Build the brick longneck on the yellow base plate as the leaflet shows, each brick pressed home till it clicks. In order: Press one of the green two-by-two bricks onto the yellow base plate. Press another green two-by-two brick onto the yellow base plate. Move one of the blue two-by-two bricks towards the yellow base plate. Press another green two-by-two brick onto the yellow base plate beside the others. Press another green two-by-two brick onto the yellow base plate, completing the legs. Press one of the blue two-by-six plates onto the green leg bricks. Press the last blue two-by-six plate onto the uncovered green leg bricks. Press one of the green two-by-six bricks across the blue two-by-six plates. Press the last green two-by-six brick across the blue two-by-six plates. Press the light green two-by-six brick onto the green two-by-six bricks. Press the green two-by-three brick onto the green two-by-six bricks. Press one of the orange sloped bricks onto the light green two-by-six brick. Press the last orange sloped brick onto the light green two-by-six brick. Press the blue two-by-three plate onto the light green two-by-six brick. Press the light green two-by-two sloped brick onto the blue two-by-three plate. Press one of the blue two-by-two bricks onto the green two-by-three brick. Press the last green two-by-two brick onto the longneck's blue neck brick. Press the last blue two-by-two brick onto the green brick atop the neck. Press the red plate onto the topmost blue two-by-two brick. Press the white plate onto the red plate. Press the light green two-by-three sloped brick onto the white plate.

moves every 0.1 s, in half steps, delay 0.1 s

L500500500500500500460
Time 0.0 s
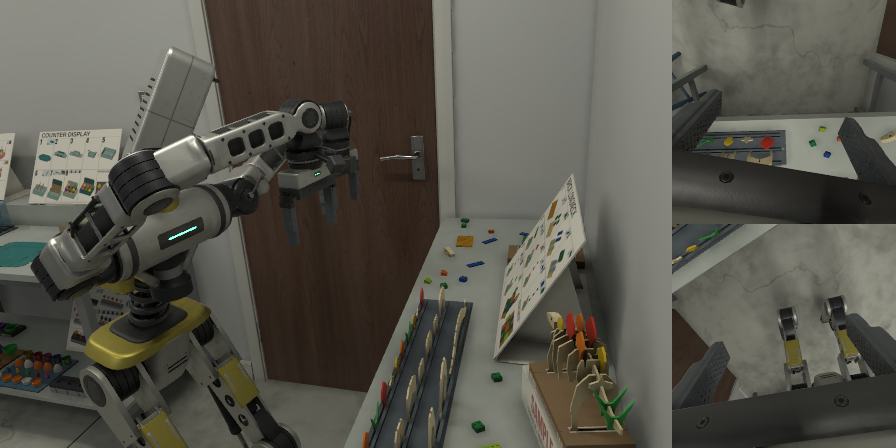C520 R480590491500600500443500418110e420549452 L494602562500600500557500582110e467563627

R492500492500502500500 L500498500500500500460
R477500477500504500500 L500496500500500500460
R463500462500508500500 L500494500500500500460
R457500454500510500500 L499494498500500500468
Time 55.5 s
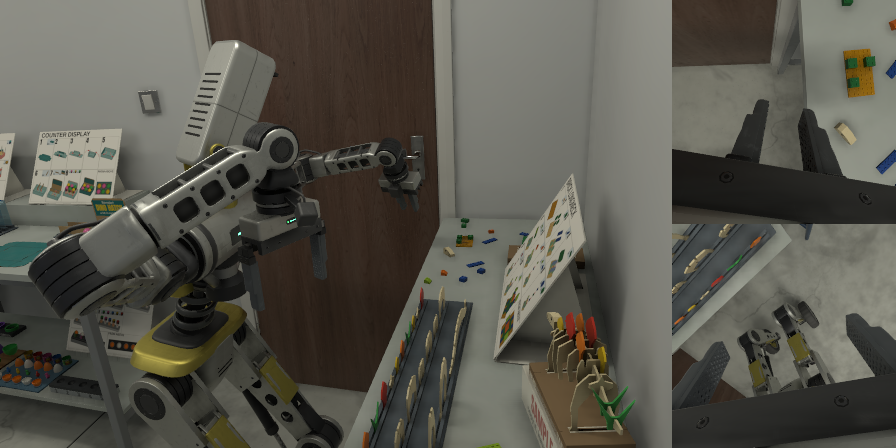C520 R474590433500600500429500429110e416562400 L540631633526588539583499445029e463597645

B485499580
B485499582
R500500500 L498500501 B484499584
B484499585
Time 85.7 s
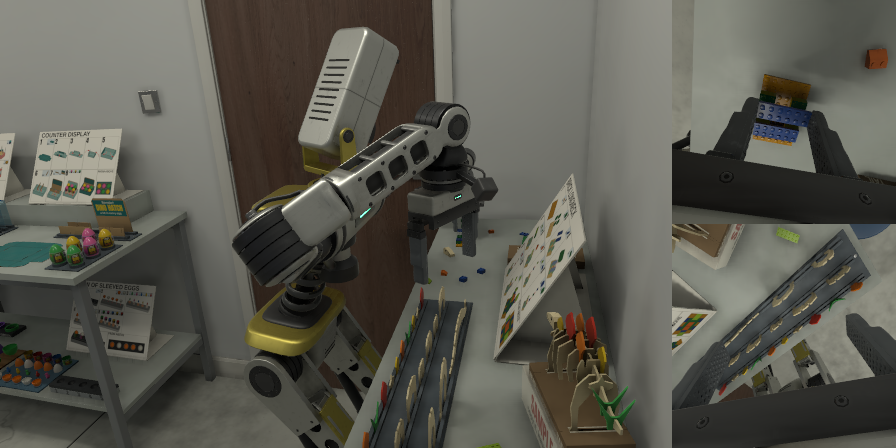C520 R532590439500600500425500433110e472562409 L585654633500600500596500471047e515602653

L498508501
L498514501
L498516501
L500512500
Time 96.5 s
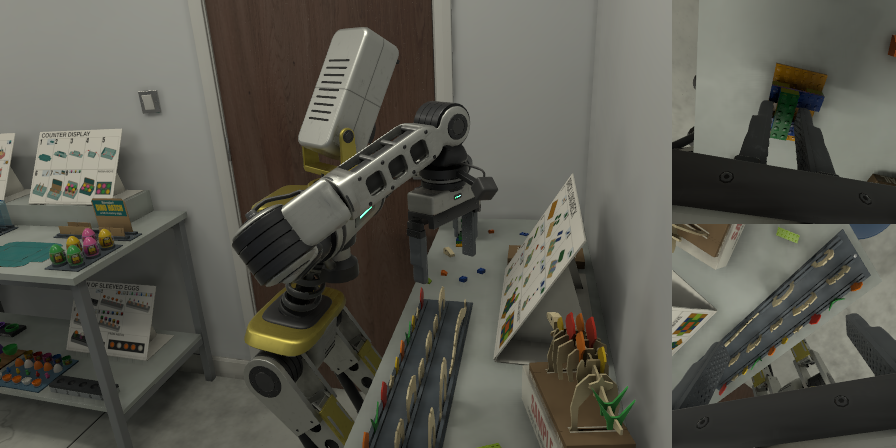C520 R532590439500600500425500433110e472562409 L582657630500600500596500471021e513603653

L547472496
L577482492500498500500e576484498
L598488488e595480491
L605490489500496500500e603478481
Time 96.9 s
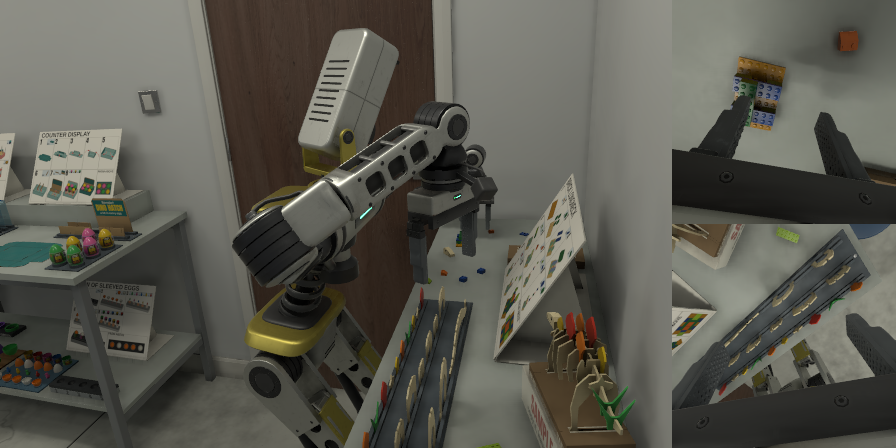C520 R532590439500600500425500433110e472562409 L591651629500600500596500471061e523601653

L607492488
L607494488502496499500
L607498488502496499500
L607498488499496498500
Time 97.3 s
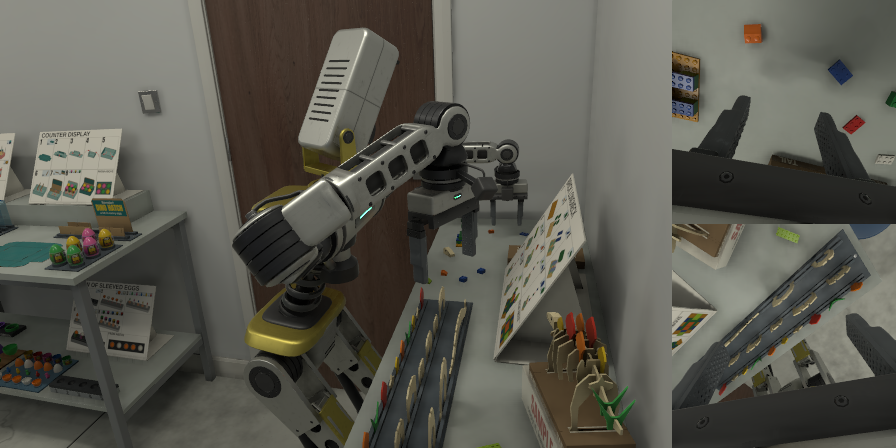C520 R532590439500600500425500433110e472562409 L614650626500600500597500474061e545594647

L607502490499496498500
L605504490501496498500
L597510491501496498500
L582518490
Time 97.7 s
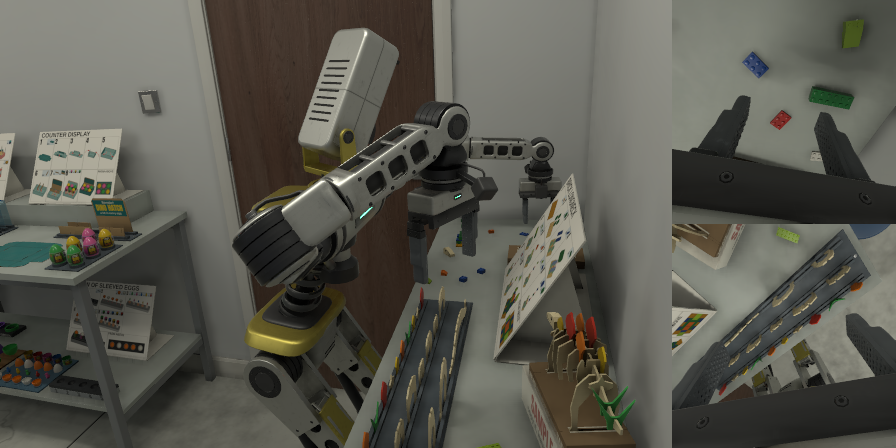C520 R532590439500600500425500433110e472562409 L639650624500600500597500477061e565589634

L557526495
L532530498
L513520503
L504508501
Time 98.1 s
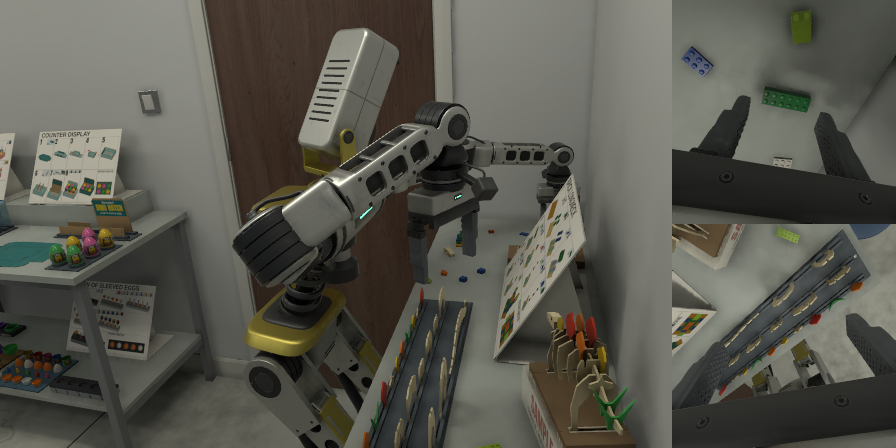C520 R532590439500600500425500433110e472562409 L650655622500600500598500478061e578592619

hold
hold
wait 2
L501500502
hold
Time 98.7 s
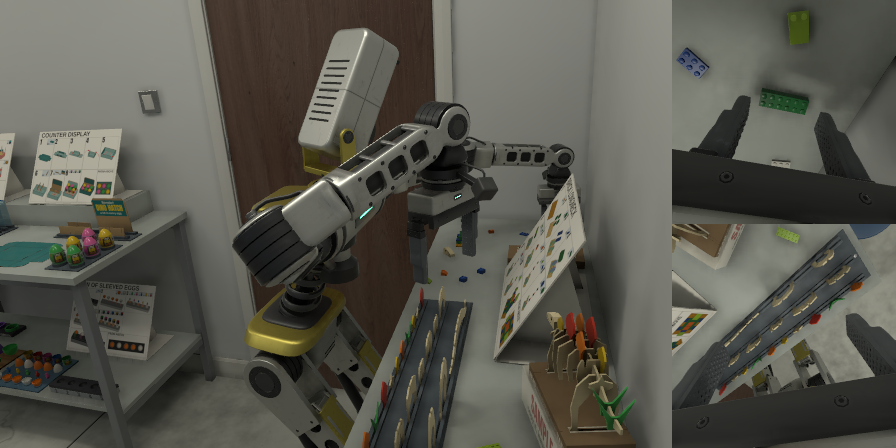C520 R532590439500600500425500433110e472562409 L650655622501600500598499478061e578592619

hold
hold
L498512501501498502500
L498524499
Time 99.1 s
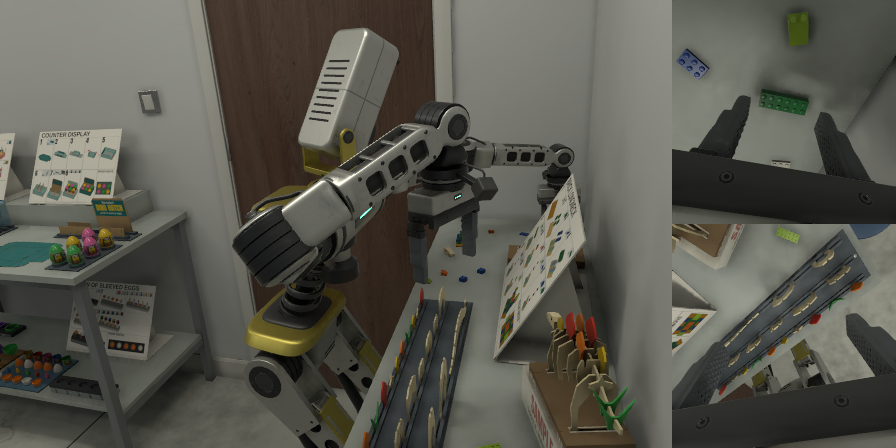C520 R532590439500600500425500433110e472562409 L650655623501600500598499478061e578592618

L499526498
L499518498
L500510500
L500504500498500501460
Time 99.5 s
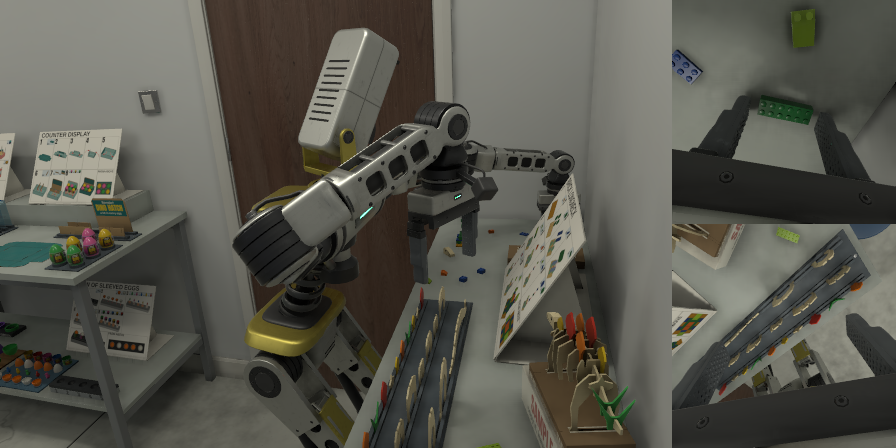C520 R532590439500600500425500433110e472562409 L650660622500600500598500479061e579594617

L500502500498500501460
L500502500500500500460
L500500500500500500490
L498498501500500500490
L490488503500494500490
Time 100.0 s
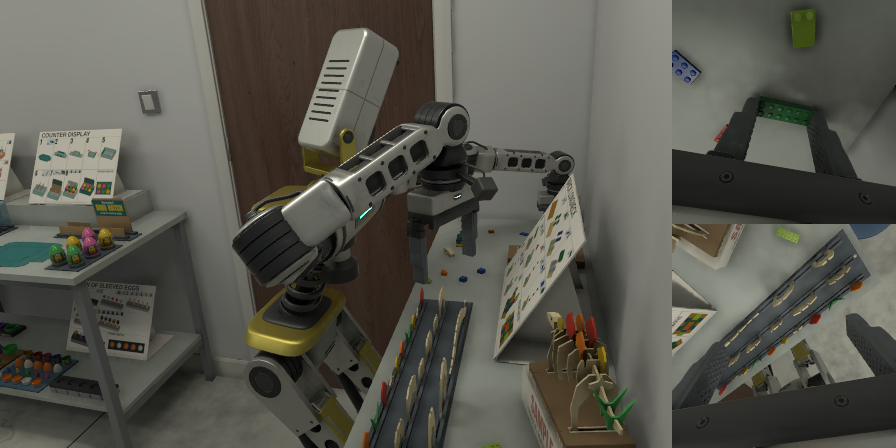C520 R532590439500600500425500433110e472562409 L650660622500600500598500479046e579595617

Re498500501 L478474504500488500500e475476538
L452470505500474500500e453472564
L423476508500458500500
L408480510500442500500
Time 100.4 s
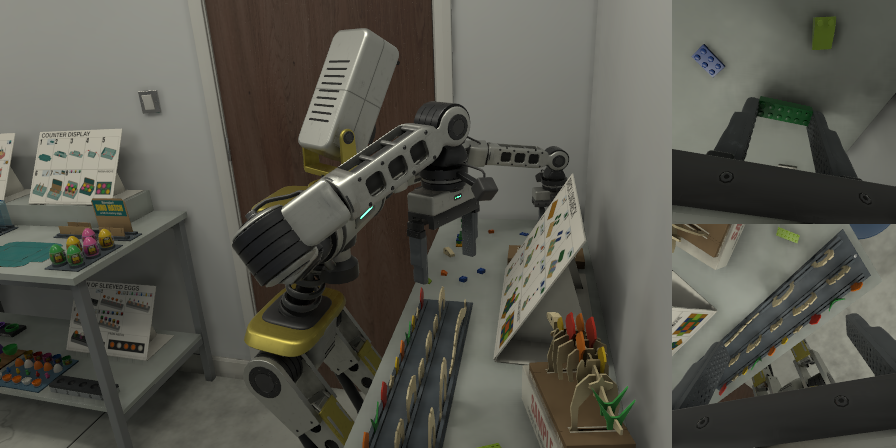C520 R532590439500600500425500433110e472562410 L645656623500600500599500489046e573591625

L403480509498434501500
L405480509499432502500
L407482508499430502500
L409484508499430502500
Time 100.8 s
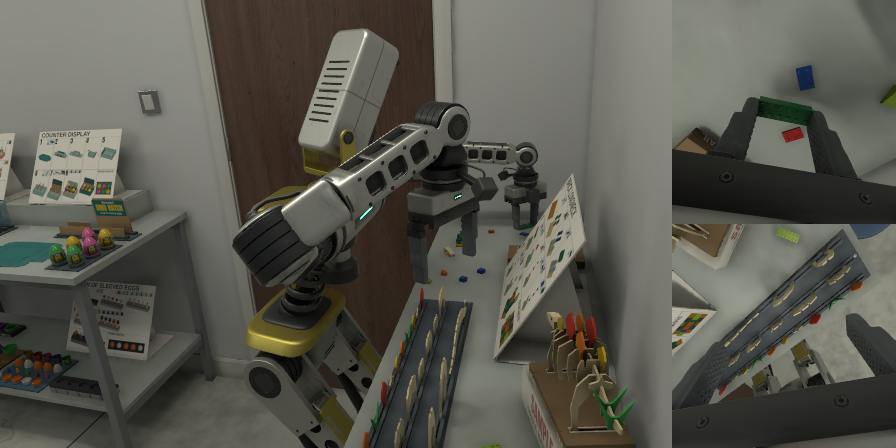C520 R532590439500600500425500433110e472562410 L625652625501600500594499534046e554592642

L409486510501430502500
L408486510501430502500
L406490511499432502500e415532523
L409498510499440502500
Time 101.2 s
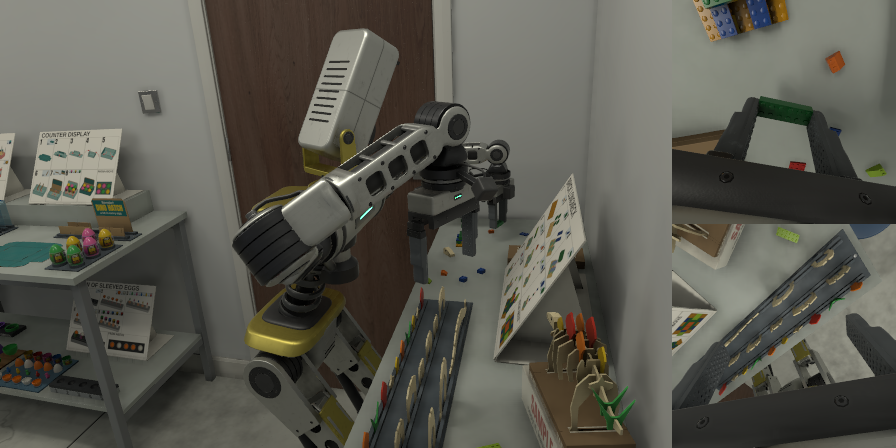C520 R532590439500600500425500433110e472562410 L605649627501600500565500576046e537597650

L420508509501452502500
L444520507501466502500
L466526505501476502500
L486520502
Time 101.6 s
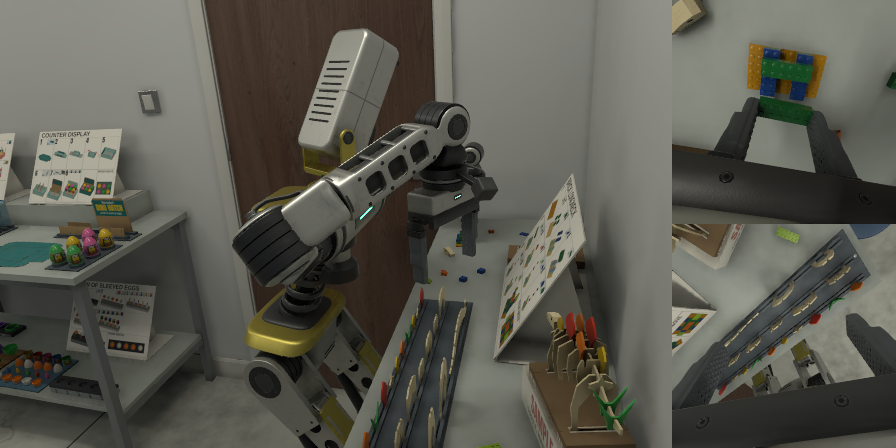C520 R532590439500600500425500433110e472562410 L588650628500600500534500594046e521602653

L496506501
hold
hold
L500506500
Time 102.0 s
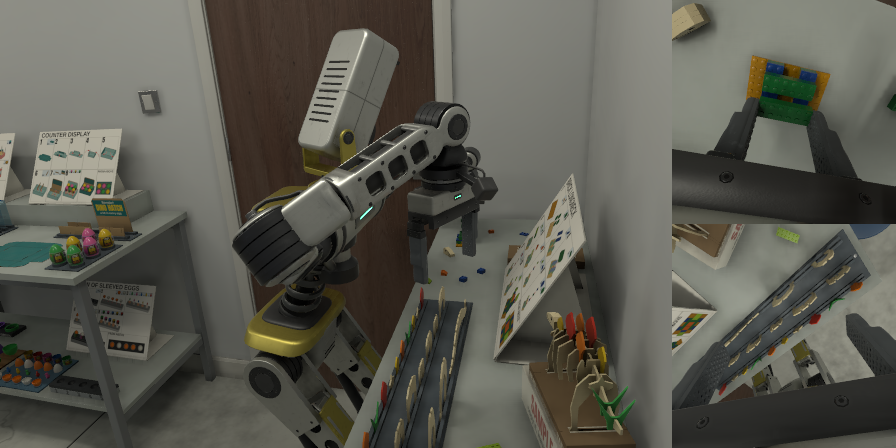C520 R532590439500600500425500433110e472562410 L587653628500600500529500596046e519602653

L498512501
L497512503
L497510503
L498508501e496508499
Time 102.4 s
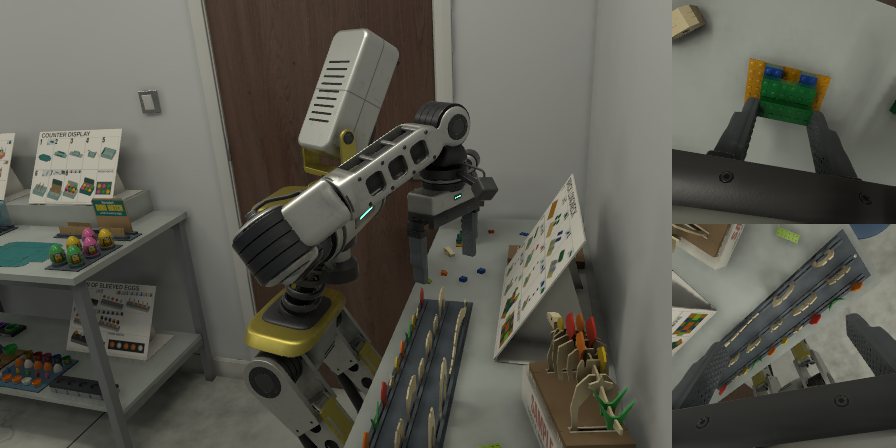C520 R532590439500600500425500433110e472562410 L586655629500600500529500596046e519602653

L500506500
L500508500
L500508500
L500506500
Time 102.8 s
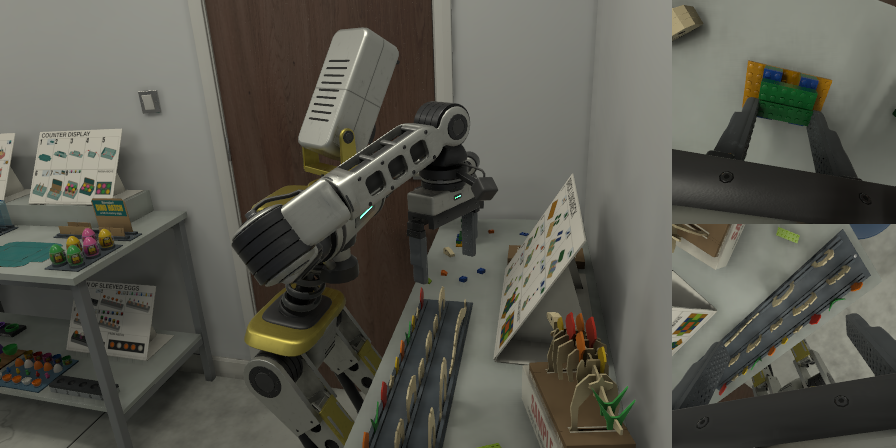C520 R532590439500600500425500433110e472562410 L586656629500600500529500596046e518603653

L500506500500498500500
hold
L500506500500500500500
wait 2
L500500500
L500494500
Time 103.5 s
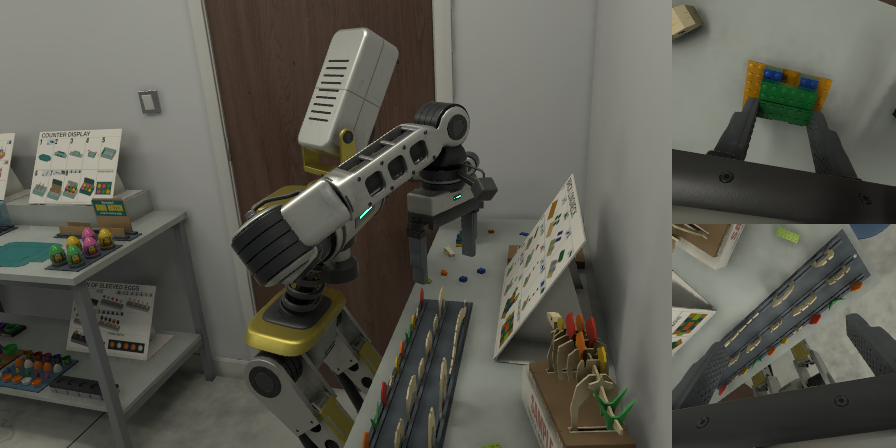C520 R532590439500600500425500433110e472562410 L586656629500600500529500596046e518603653

hold
L498498499
L498506499
L500510500
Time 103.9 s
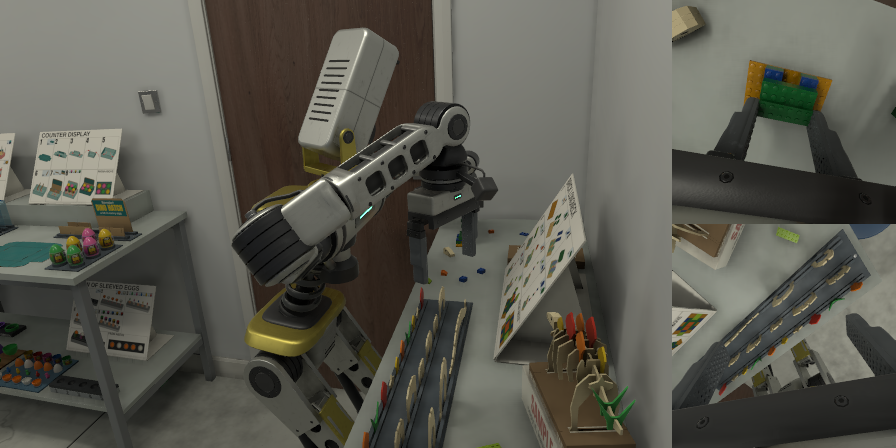C520 R532590439500600500425500433110e472562410 L586655629500600500529500596046e518603653

hold
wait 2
L498514501
L496520501501500502500
L497526503
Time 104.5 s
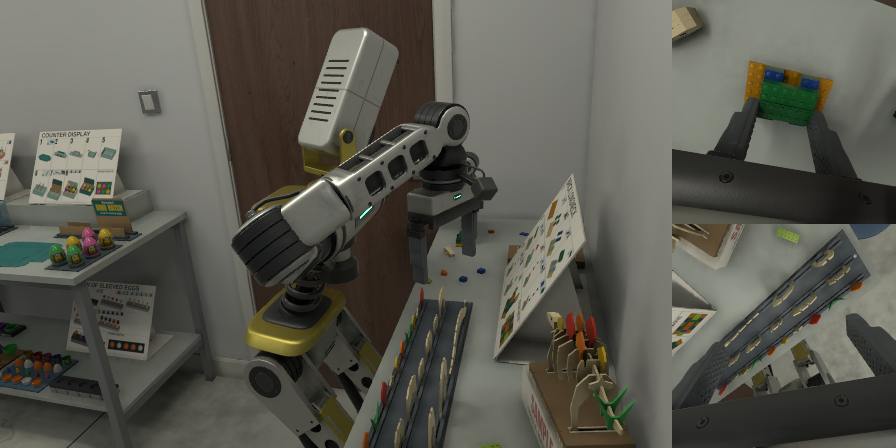C520 R532590439500600500425500433110e472562410 L586656629500600500529500596046e518603653

L495530503
hold
L495522503
L498512501
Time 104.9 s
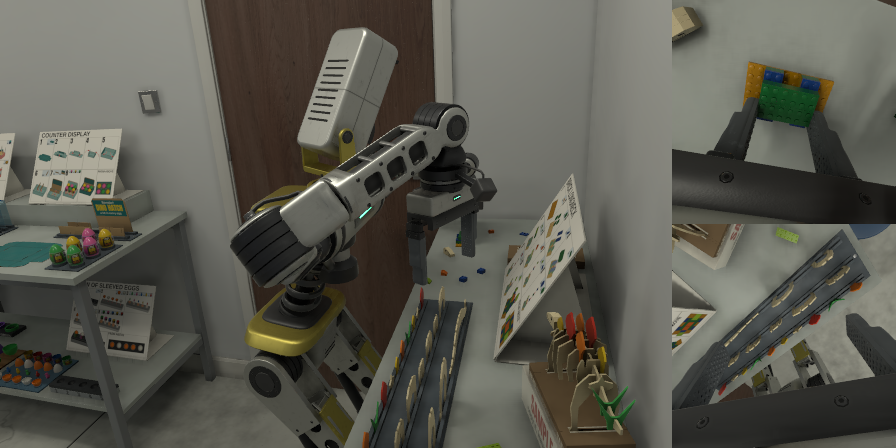C520 R532590439500600500425500433110e472562409 L586657629500600500529500596046e518603653

L500502500498500501500
L500500500
hold
L500500500
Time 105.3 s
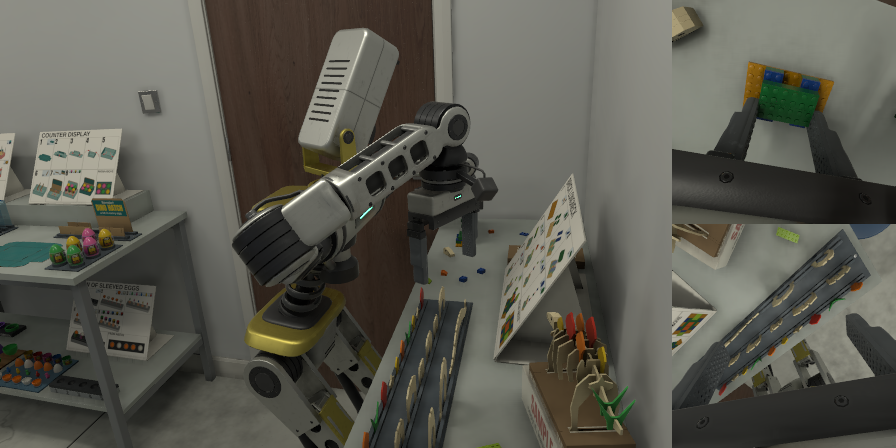C520 R532590439500600500425500433110e472562410 L586657629500600500529500596046e518603653

hold
L502500499500500500510
L502500499500500500507
L500500500
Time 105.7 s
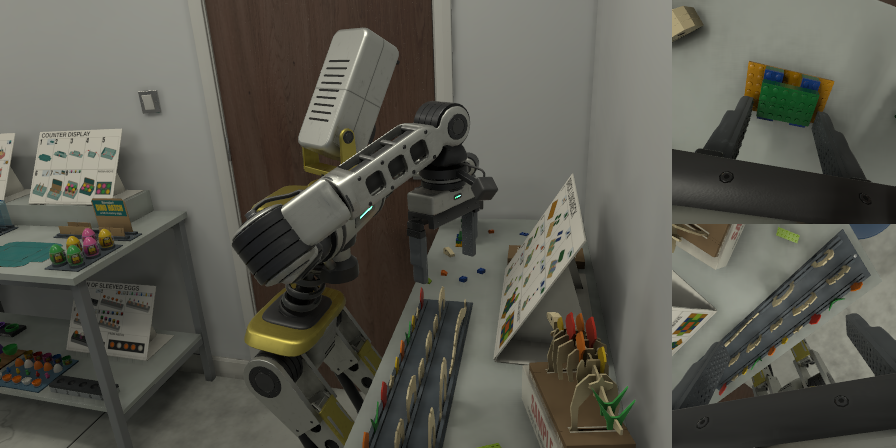C520 R532590439500600500425500433110e472562410 L586657629500600500529500596056e518603653

hold
L500496500
L498482494500498500500e502504499
L497466482500496500500e506508498
